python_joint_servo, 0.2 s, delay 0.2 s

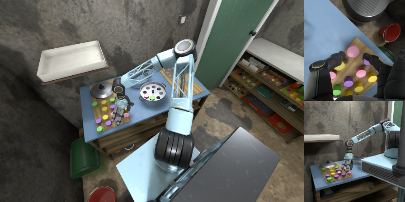R joints 55 73 70 125 -77 62 -52, 546 14 80, -12 8 -99, -40 91 12, 52, tips 0 -39 176, 30 124 157, 0 36 178, -30 122 159. Torso joints 551. Camera -1 158 924, 48 -37 -80, -61 -79 0
arm.servo_j([0.956, 1.268, 1.216, 2.177, -1.347, 1.090, -0.912])
arm.gripper.move(0.052)
arm.move_thumb(0.000, -0.039, 0.176)
arm.move_index(0.030, 0.124, 0.157)
arm.move_middle(0.000, 0.036, 0.178)
arm.move_ring(-0.030, 0.122, 0.159)
torso.move(0.551)

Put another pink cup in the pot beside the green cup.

arm.servo_j([0.944, 1.287, 1.190, 2.169, -1.375, 1.076, -0.903])
arm.move_index(0.030, 0.125, 0.157)
arm.move_ring(-0.030, 0.125, 0.156)
